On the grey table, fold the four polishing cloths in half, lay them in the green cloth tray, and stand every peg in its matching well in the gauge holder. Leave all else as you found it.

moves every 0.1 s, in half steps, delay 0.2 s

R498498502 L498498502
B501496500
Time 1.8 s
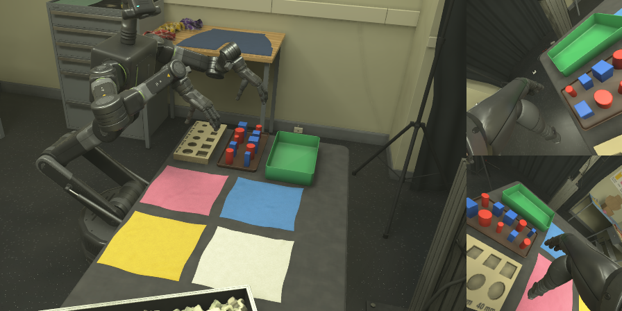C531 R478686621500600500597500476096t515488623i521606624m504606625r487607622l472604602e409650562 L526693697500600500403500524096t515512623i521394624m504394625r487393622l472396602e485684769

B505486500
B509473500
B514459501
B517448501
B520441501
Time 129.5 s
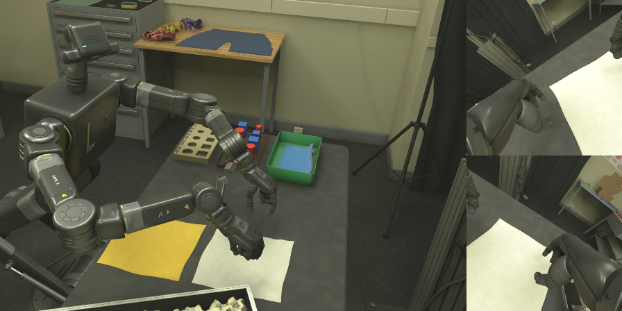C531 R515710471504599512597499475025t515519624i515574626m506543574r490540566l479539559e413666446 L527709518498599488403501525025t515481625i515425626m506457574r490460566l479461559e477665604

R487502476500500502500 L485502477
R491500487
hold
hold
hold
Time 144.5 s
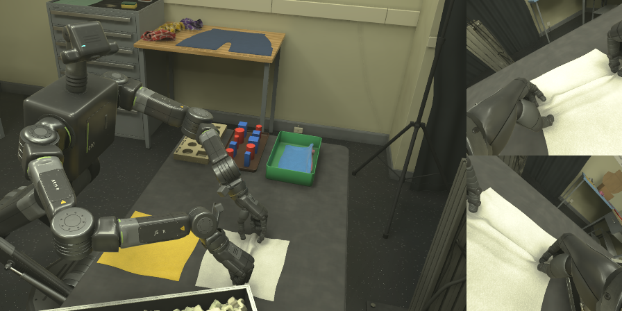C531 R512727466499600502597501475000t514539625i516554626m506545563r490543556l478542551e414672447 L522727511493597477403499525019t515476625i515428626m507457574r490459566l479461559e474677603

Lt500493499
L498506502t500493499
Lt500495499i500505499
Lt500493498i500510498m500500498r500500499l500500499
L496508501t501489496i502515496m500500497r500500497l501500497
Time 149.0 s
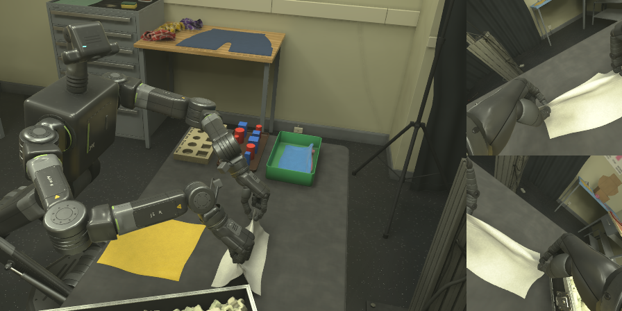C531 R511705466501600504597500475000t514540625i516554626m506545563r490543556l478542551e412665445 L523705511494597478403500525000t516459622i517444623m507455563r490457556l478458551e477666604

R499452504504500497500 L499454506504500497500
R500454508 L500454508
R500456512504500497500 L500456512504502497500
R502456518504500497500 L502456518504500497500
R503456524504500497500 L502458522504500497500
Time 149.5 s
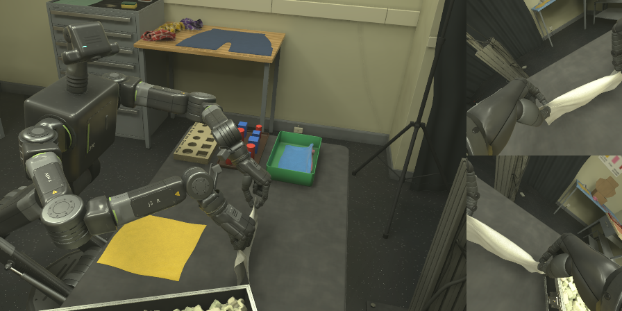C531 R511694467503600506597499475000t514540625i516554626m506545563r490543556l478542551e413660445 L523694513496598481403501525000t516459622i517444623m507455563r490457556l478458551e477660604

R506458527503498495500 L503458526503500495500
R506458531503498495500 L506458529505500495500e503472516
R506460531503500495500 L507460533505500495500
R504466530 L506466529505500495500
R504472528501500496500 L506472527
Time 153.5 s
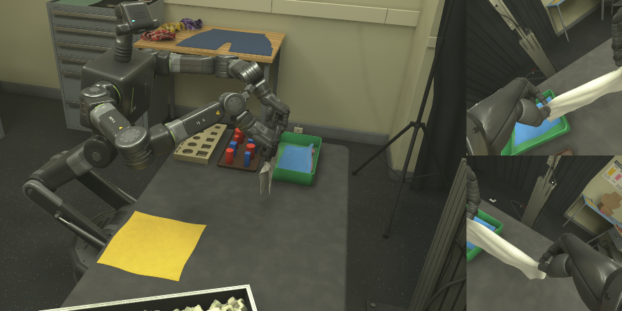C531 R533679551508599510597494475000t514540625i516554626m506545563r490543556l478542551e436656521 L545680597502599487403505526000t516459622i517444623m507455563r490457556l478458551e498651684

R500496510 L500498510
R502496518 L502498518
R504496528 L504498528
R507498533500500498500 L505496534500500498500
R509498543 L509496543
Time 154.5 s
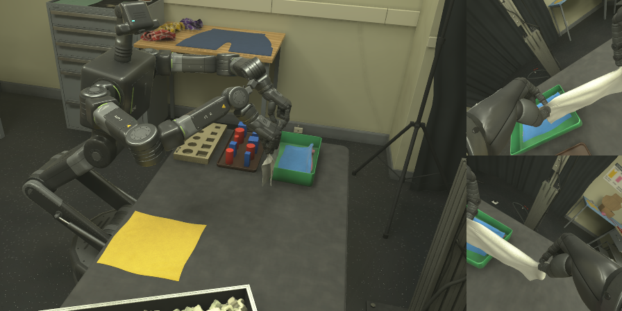C531 R537679566509599510597493475000t514541625i516554626m506545563r490543556l478542551e444656527 L548679611503599487403507525000t516459622i517444623m507455563r490457556l478458551e499654698

R512498559 L512498559
R512498559500500498500e529492531 L512498559
R512498557 L512500557500500500500
R513496554 L512498557
R511500555 L511498555500500498500
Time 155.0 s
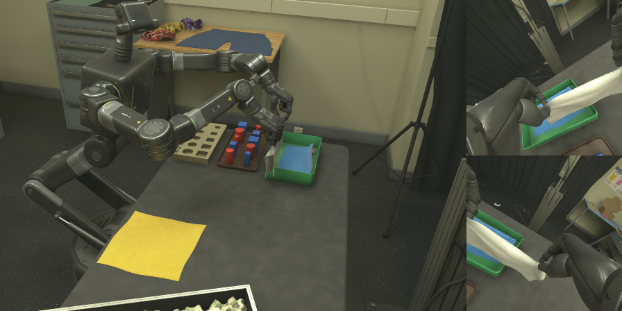C531 R541680582511599510597492475000t514541625i516554626m506545563r490543556l478542551e451655534 L552680627504599487404508525000t516459622i517444623m507455563r490457556l478458551e498654711

R511498555500500498500 L513498554
R511498555 L511498553
R511498553 L511500553
R511500553 L511500553
R510500551e524494538 L511500553
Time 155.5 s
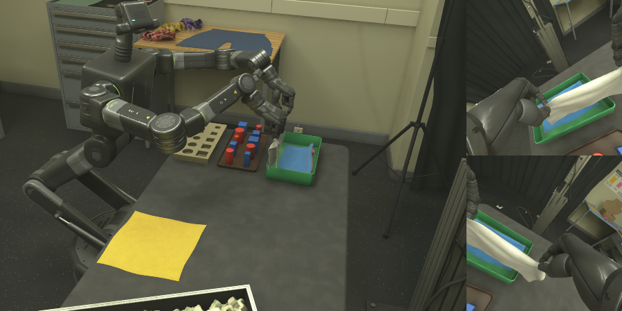C531 R544680594511599509596491475000t514541625i516554626m506545563r490543556l478542551e458654543 L556680640505599486404509525000t516459622i517444623m507455563r490457556l478458551e495656721

R510504549e522494536 L510502549e487502535
R509510545 L509508545e486502533
R508514539 L508512537
R506514531 L506516531
R504512522 L504512522
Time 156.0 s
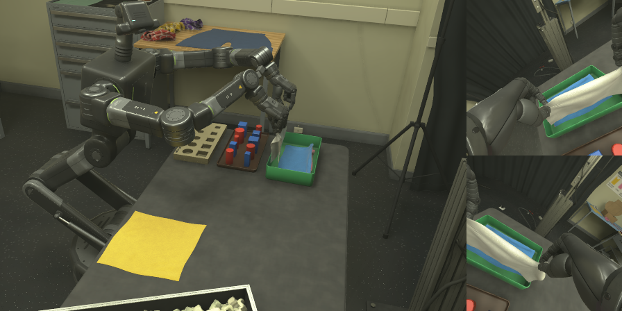C531 R547682607511599509596491475000t514541625i516554626m506545563r490543556l478542551e463654552 L559682652505599486404508525000t516459622i517444623m507455563r490457556l478458551e492657730

R501510514 L501508514
L499502506
hold
hold
hold
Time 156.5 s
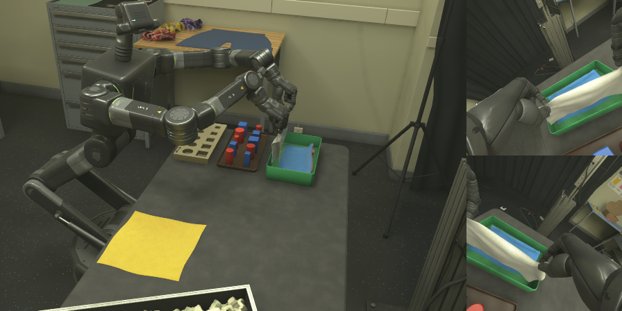C531 R548684610511599509596491475000t514541625i516554626m506545563r490543556l478542551e465655555 L560684655505599486404508525000t516459622i517444623m507455563r490457556l478458551e491659733

hold
R497498496 L497496496
R497498495
L497496496
hold
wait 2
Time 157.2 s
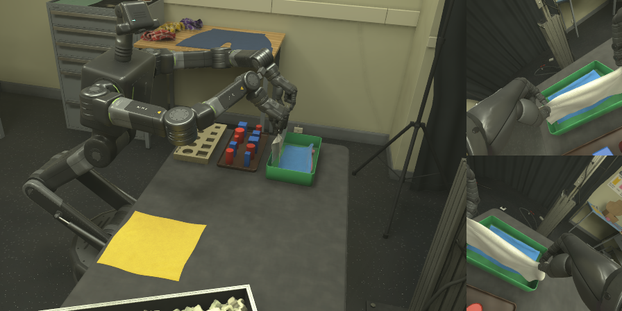C531 R548685610511599509596491475000t513541625i516554626m506545563r490543556l478542551e464655555 L560684655505599486404508525000t516459622i517444623m507455563r490457556l478458551e491659732

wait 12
R498500498 L498500498
R498502498 L497502496
R495506497 L495506497
R495508497 L495508497500500498500
R495512497 L495512497
R496514499 L497514496
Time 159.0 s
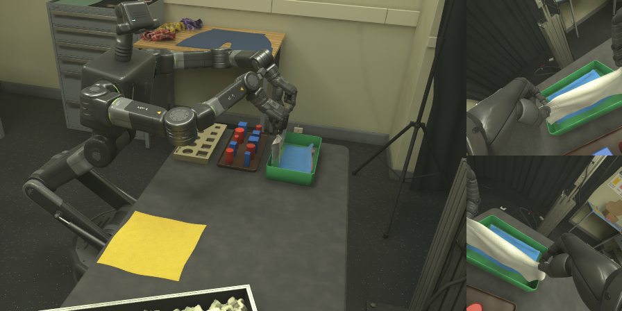C531 R548686609511599509596491475000t513541625i516554626m506545563r490543556l478542551e464656554 L559686655505599486404508525000t516459622i517444623m507455563r490457556l478458551e491659732

R498516498 L497518495
R497520496 L497520495
R497524496 L495524495
R495524497 L495524497500498500500
R496526499 L498526498
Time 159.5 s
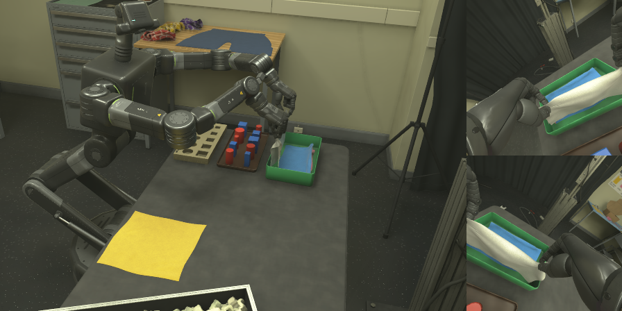C531 R548691609511599509596491475000t513541625i516554626m506545563r490543556l478542551e464659553 L559690654506599486404509525000t516459622i517444623m507455563r490457556l478458551e491662733

R498528498 L498526500
R500526498 L498528500
R500524498 L500526498
R504524497500500498500e500508500 L505522497500500498500
R511524494 L511522496e503506493
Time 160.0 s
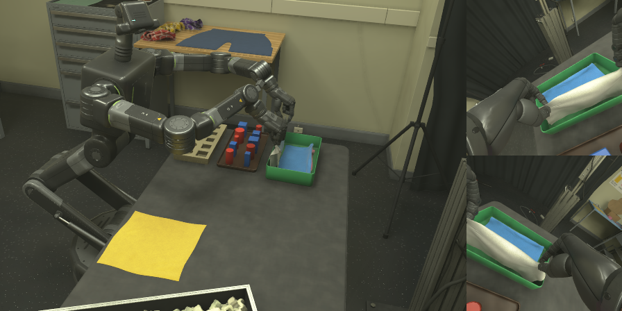C531 R548698609511599509596491475000t513541625i516554626m506545563r490543556l478542551e463663553 L559699654506599486403509524000t516459622i517444623m507455563r490457556l478458551e490666733

R517518492499500496500 L515520495499500496500
R517518494 L519516492
R519518494499500496500 L519518494499500496500
R519516494499500496500 L519516494499500496500
R519516494499500496500 L519516494499500496500
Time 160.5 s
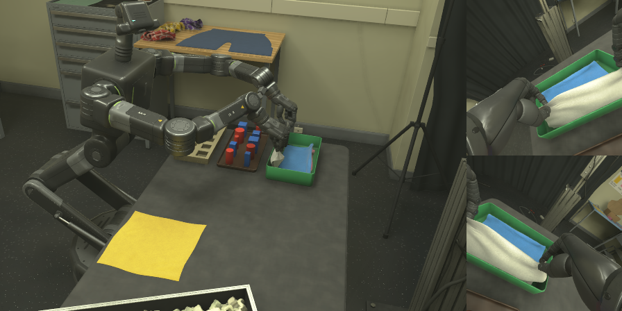C531 R551703608513599509596490475000t513541625i516554626m506545563r490543556l478542551e464665555 L563704653508599485404511524000t516459622i517444623m507455563r490457556l478458551e491668731

R519514494501500496500 L521514492499500496500
R521514492501500496500 L521514494499500496500
R521514492499500496500 L521514494499500496500
R521514494499500496500 L519514494499500496500
R519514494499500496500 L519514494499500496500
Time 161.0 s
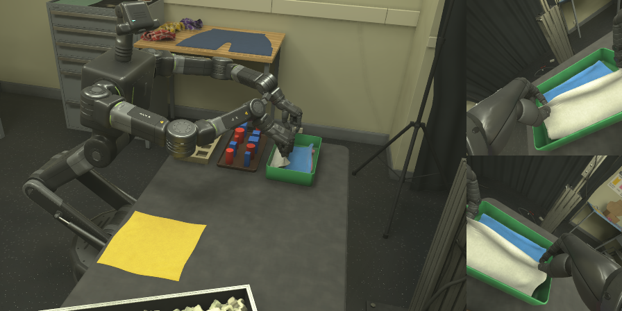C531 R557708606516598509596487475000t513541625i516554626m506545563r490543556l478542551e464668557 L569708651510598485404514524000t516459622i517444623m507455563r490457556l478458551e492670727

R519514492 L519514492499500496500
R519514492499500496500 L521514492
R521514494 L521514494499500496500
R521514494499500496500 L521512494
R521514494 L519512494499500496500
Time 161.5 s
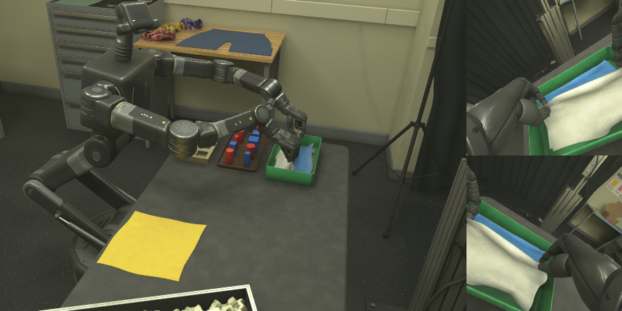C531 R563712605518598508596484476000t513541625i516553626m506545563r490543556l478542551e466670561 L575713650513598484404516524000t516459622i517444623m507455563r490457556l478458551e493672723

R519514494499500496500 L521512494
R517512494499500496500 L519512494499500496500
R517510492499500496500 L517508494
R515508495 L515508493499500496500
R513506495499500496500 L513506493
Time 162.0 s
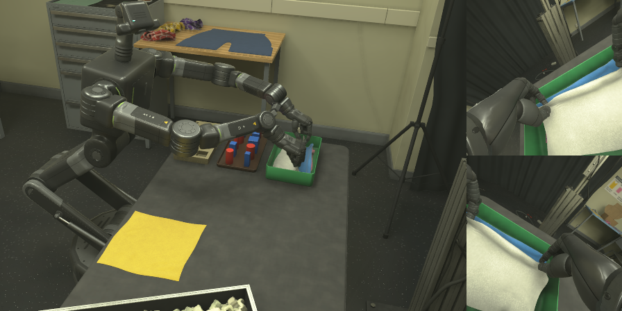C531 R569716603521598507595482476000t513541625i516553626m506545563r490543556l478542551e467671565 L581716649515597483405519524000t516459622i517444623m507455563r490457556l478458551e494674719

R511504496 L511506496499498496500
R507502496 L507502496
R505502497500500498500 L505502497
R503502495 L504500497
hold
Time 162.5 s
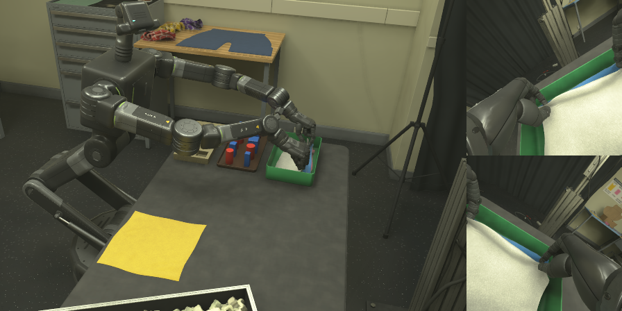C531 R573718603522597507595480476000t513541625i516553626m506545563r490543556l478542551e467672568 L584719647517597483405521524000t516459622i517444623m507455563r490457556l478458551e494675716

hold
hold
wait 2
R504498497
R507498494
R509498494
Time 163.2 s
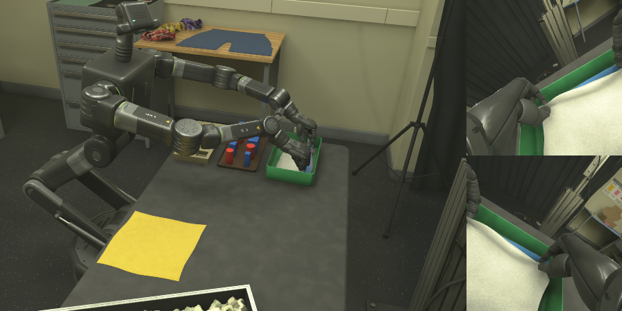C531 R574719602523597506595479476000t513541625i516553626m506545563r490543556l478542551e468672569 L585719647517597483405521524000t516459622i517444623m507455563r490457556l478458551e495675715

R509498494
R505498495
hold
hold
hold
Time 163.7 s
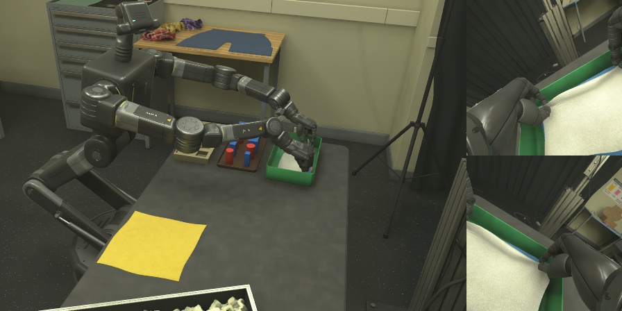C531 R576719601523597507595479476000t513541625i516553626m506545563r490543556l478542551e468672572 L585719647517597483405521524000t516459622i517444623m507455563r490457556l478458551e494675715

hold
R498496498t503514495i502486495m500500501r499499501l500500501 L500496500t500496499i500505499m500500501r500500501l500500501
R500496498t502502498i500498498m500499505r499500503l500500503 Lt499504501i499498501m500500502r500500503l501501504
R502494500t502490499i499510499m500498508r500498508l501498506 L502492498t499512502i499491502m500501507r500502508l501502506
R502492498t502486499i499514499m500500506r500498508l501498506 L502492498t499514502i499489502m499501510r500502505l501502506
R500488498t501486500i499514500m500500503 L502488498r500501503
R500486498t500493500i499507500m500500502r500499503l500499503 L500488498m500500505r500500502l500501502
R500484498m500500502 L500484498m500500502l500500502e505488495
